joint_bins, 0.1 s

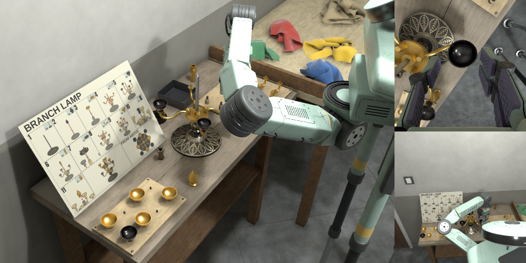R joints -46 113 65 122 59 98 -1, 553 -132 192, 4 3 -100, -99 -14 -4, 55. Torso joints 609. Base. Camera 404 1016 981, 17 -75 -64, -97 -24 2

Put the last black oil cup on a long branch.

118 124 125 124 129 135 138 118 128 128 128 128
